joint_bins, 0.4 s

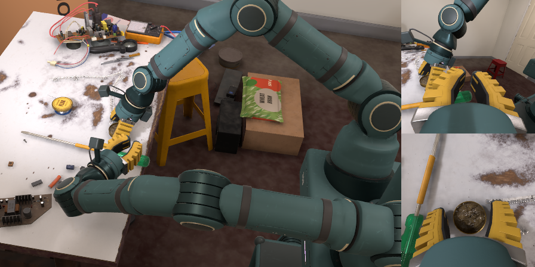R joints -5 55 -21 88 33 14 126, 689 -222 13, 43 12 -90, 27 -96 0, 67. L joints 0 82 6 51 55 92 53, 617 -86 105, -42 -91 0, -91 42 0, 12. Torso joints 28. Camera 425 721 965, 2 -72 -70, -99 -13 10

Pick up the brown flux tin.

128 128 128 128 128 128 128 145 128 128 128 127 128 128 128 28 128
